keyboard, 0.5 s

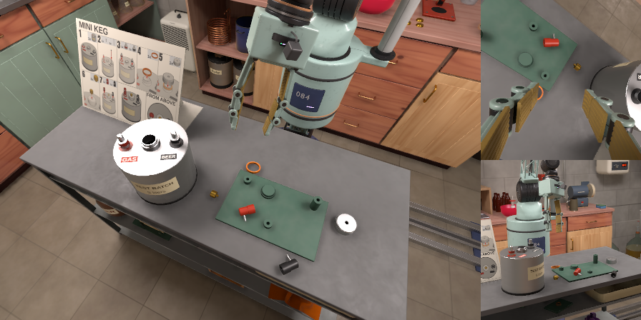R 36 441 426, -24 94 -25, -97 -25 0, 75. Camera 671, 1 82 57, 100 -1 0

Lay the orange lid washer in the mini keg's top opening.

> d20 f85 w6 i17 q8
